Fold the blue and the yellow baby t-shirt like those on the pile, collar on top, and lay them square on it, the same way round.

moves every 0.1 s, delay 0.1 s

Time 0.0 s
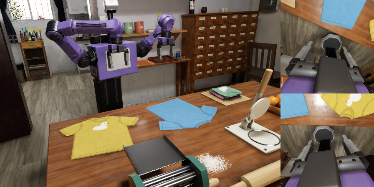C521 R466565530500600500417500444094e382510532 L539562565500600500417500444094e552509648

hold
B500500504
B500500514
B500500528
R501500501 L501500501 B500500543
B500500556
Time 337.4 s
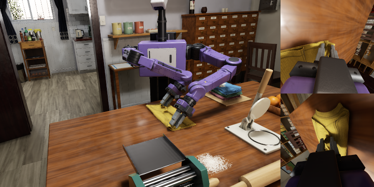C521 R530627526433569475565572525020e490554542 L536629464440571465429432484020e634573533

R505498502 L505498502
R506499502 L506498503
R506499503 L507499504
R508499503 L509499504
R510498504 L512499505
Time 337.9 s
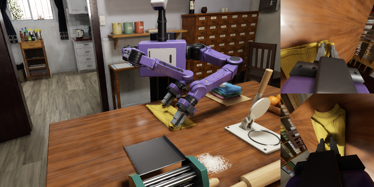C521 R532626526433569475565572525020e492554543 L538628465440571465429432484020e636572534

R512496505 L515498506
R513493506 L517495507
R514491506 L518492507
R514488506 L518487507
R512486505 L516485507
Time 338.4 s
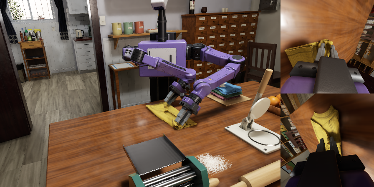C521 R536624528433569475565572525020e496553544 L544627467440571464429432484020e641571537

R508488504 L512487505
hold
hold
hold
hold
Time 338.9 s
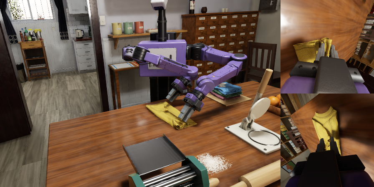C521 R539621529433569475565572525020e498551545 L547623469440571464429432484020e645569540

R498498500500502498516 L499499500501500498508
R496497499499504495500 L498498500502499496500
R492495499498507491500 L497497499503499493500
R489493499497510488500 L495496498504499491500
R487491499496513485500 L495495497505498488500e485492487
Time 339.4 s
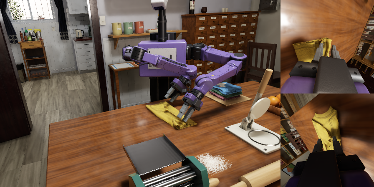C521 R538620529434572476568570522036e496551544 L547623469442574465427434482028e644568539

R485490499496516482500 L494494498507498487500
R485491499495517481500 L494494497507498486500
R484491499495518480500e449519495 L494494498508498485500
R484493499495518481500 L494496498507498485500
R483494500496518481500 L495496498507498485500
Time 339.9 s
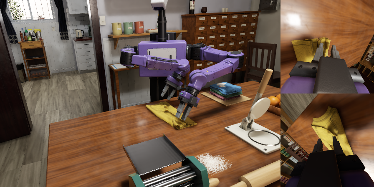C521 R532617529450585483586551501036e479554541 L545621468457586471417450475028e637564533

R484496500496518482500 L495497498507498486500
R484497500497519483500 L495498498507498487500
R484499500498521485500 L495499498506498489500
R484500501500522486500 L496500498505499490500
R485500501501523487500 L496500498505499491500
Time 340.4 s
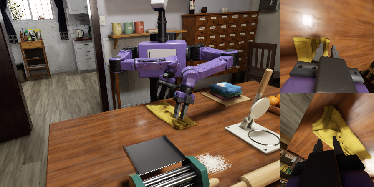C521 R526615529467594489593530477036e462563542 L543620467473594478410467470028e626559528

R485500501501524488500 L496500498504499492500
R485500501501524488500 L496500498504499492500
R484501502502524489500 L496501498504499492500
R485501502502524488500 L496501499505499492500
R485502502502524488500 L496502498505499492500
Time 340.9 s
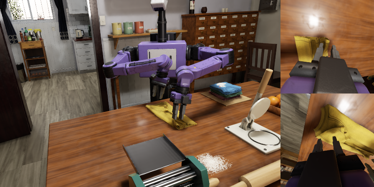C521 R521615529479598498586517452036e451573547 L542620466483597482408478467028e618557525

R485502502502524488500 L496502498505499493500
R485503503502524489500 L497503498504499493500
R485503503502524489500 L497503499504499493500
R485504503501524489500e479530527 L497504499504500493500
R486504503501522489500 L497504499504500493500e478502496
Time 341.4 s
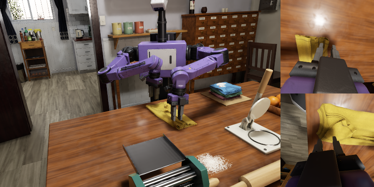C521 R515616530497600504566505425036e442583554 L540621466494599489407490465028e610556523

R487504503501520490500 L497504499504500493500
R489504503501517492500 L498504500503499494500
R491503502501514494500 L499503500502499495500
R495502501501509496500 L500502500
hold
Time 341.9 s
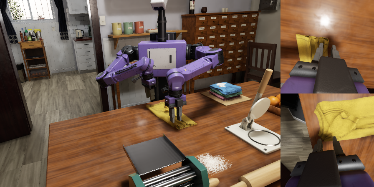C521 R511618531510599504547499412036e436592563 L539623465502600493407499464028e603556522

hold
hold
hold
L500503500
L500506500
L501511499
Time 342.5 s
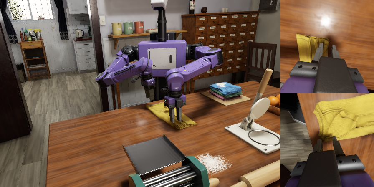C521 R510618532511599505544499410036e435594565 L539623465503600493407500464028e602556522

L501515499
L502517499501500501500
L501517499
L502515500
L501513500
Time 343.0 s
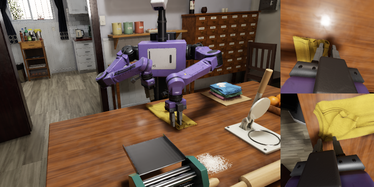C521 R510618532511599505544499410036e435594565 L540629465502600494407500464028e601559522

hold
hold
hold
hold
hold
L500500500500500500492
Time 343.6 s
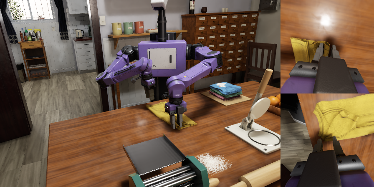C521 R510618532511599505544499410036e435594565 L540631465502600494407500464028e601560522

hold
L500500500500500500492
hold
L500500500500500500495
hold
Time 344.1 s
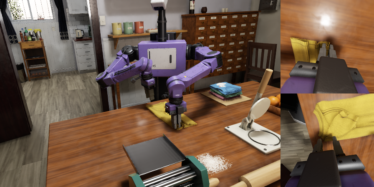C521 R510618532511599505544499410036e435594565 L540631465502600494407500464005e601560522

L500500500500500500497
hold
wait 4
L498499499
L496497499
L492495497
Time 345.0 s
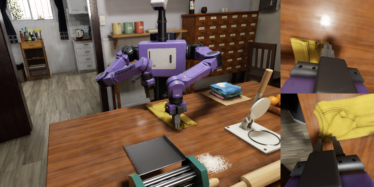C521 R510618532511599505544499410036e435594565 L540631465502600494407500464002e601560522

L489494496e488502500
Re500501500 L486494495499501499500e484502500
L484494494498501499500e482502500
L482495494e478501500
L481496493498500499500e477501502
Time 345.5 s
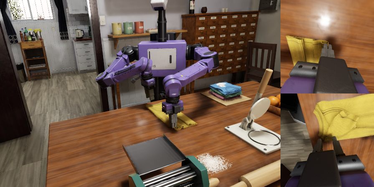C521 R510618531511599505544499410036e435594565 L535629463503600493406500465002e596560522

L482497493498500499500e478501503
L483498494498500499500e479502503
L486498495
L489499496498500500500
L493499497
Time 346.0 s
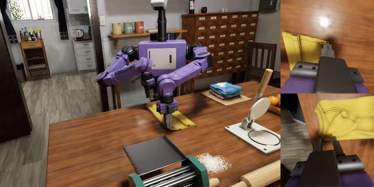C521 R510618531511599505544499410036e435594565 L529628461504600491406501465002e588561523

hold
hold
hold
L500500500
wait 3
L502498501501499499500
L504496501501499497500
L506494502502499495500
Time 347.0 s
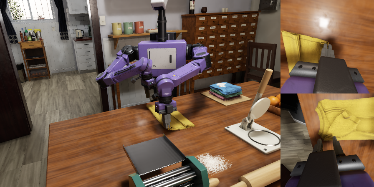C521 R510618532511599505544499410036e435594565 L527628461504599490406500465002e586561523

L508494503503499493500
L509496504503499492500
L509498504503499492500
L508499504503499493500
L507500503503499494500
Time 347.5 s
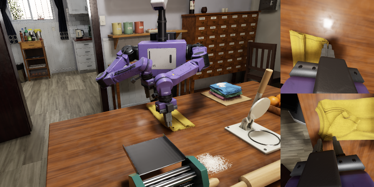C521 R510618532511599505544499410036e435594565 L530626462512599493407508463002e583560524

hold
hold
hold
hold
hold
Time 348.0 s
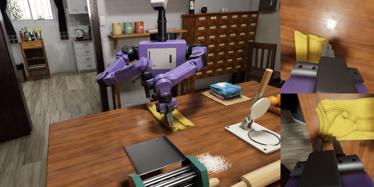C521 R510618531511599505544499410036e435594565 L532626462517598496408514463002e580560524

L503500502501500497531
L506500503502499494500
L509500504503499491500
L509499504503499490500
L507499503
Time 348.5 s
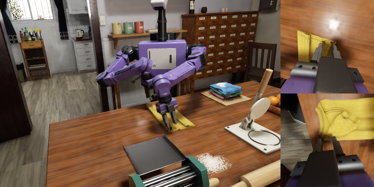C521 R510618532511599505544499410036e435594565 L534627463523597498410520463033e578561525

hold
L502500501501500498500
hold
hold
hold
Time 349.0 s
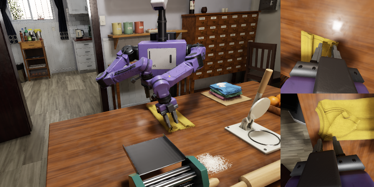C521 R510618532511599505544499410036e435594565 L535626464528596500411526463033e575562526

hold
L502501501500500499500
L503502501501500498500
L506503502501499497500
L508504503502499497500
L511504505501499497500
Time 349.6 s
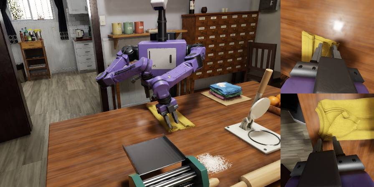C521 R510618532511599505544499410036e435594565 L536627464530595500411528463033e574562526

L514503506501500497500
L516501506
L516499506e525495494
L514497506500500501500e528494494
L512494505499500503500e531493494
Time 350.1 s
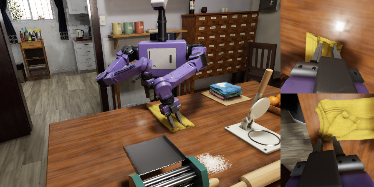C521 R510618532511599505544499410036e435594565 L541628466533595501412531463033e580561524

L511491504498500505500
L509487504498500507500
L508486505498501507500
L507486506498501508500
L505486507497501508500
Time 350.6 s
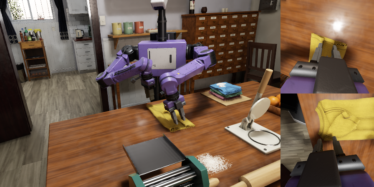C521 R510618532511599505544499410036e435594565 L545625467527596499411525462033e592557522

L504486508497501508500
L502487509497501507500
L501488510498501506500
L501490509498500505500
L500492507499500504500
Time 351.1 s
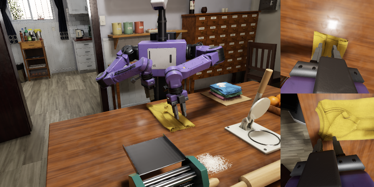C521 R510618532511599505544499410036e435594565 L546619470517598495408514463033e603553523

hold
L500498503
hold
hold
hold
L502499501500503501503
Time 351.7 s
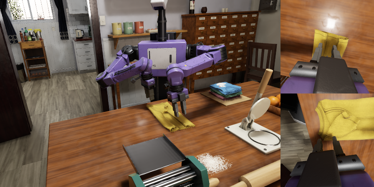C521 R510618532511599505544499410036e435594565 L546618472514599494408511463033e607552523

R500500500500501500500 L503497503500507501500e509504501
L505496506500512502500
R500500500500502500500 L506495510500517502500
R500500500500503500500 L506494513500521502500
L505494517501524502500
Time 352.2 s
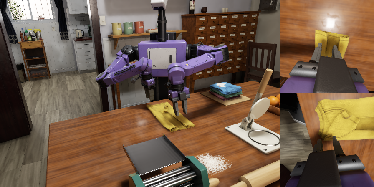C521 R510618531511599505544499410036e435594565 L547617473512599493405510470036e611552523

R501500499500503499500 L504494521501526502500
R501500499500503499500 L503495524501526503500e524506506
R501500499500503500500 L501496526501526503500
R501500499500503500500 L500497528501526503500
R500500499500503500500 L498498529501527503500
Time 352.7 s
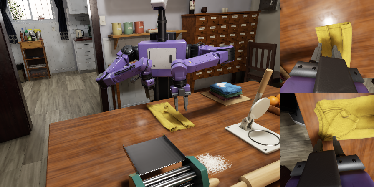C521 R511618531512599504540499408036e435595565 L549615481506599491400506504036e620553526

R500500498500504500500 L497498532501527503500
L495499533501527503500e517505507
R501500498500504500500 L495499534501526503500e517508507
L494499535501526503500e514509506
R501500498500503500500 L494499536501526502500
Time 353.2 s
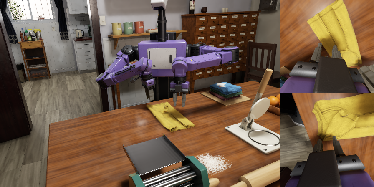C521 R511618531512599504536499407036e436595565 L548614493498600491408502538036e627555528

R500500498500503500500 L493500538501527502500
R500501498 L491500540501527502500
R500500498 L488502544501527502500e506506503
R501501497 L484503550500527502500e501508500
R501501497 L480505556499527501500e495510498
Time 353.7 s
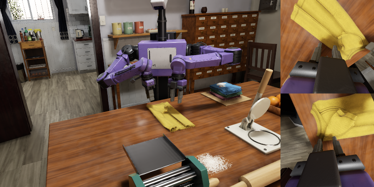C521 R511618530512599503533499405036e436595565 L546614507493600493426499568036e631557530

R501501497 L477507560499527501500
R501503497 L476510560499526501500
R501505498 L477513557499526501500
R500510500 L481518547499522501500e484515493
R499516503 L486524537500517501500
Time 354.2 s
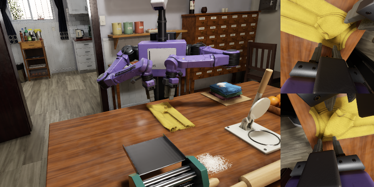C521 R511619529512599503533499405036e437596565 L538617528489599495454500589036e628560528

R498523506 L491528525500510501500
R497527508 L494529516
R498522507 L497522509
hold
hold
